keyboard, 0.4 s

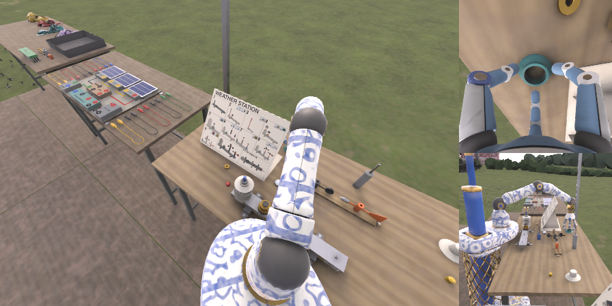R 332 720 648, 0 100 0, -98 0 -19, 62, tips 0 -39 146, 34 20 147, -34 19 147. Base. Head -14 50. Camera 755, 0 77 64, 100 0 0

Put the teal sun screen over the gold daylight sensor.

> f10
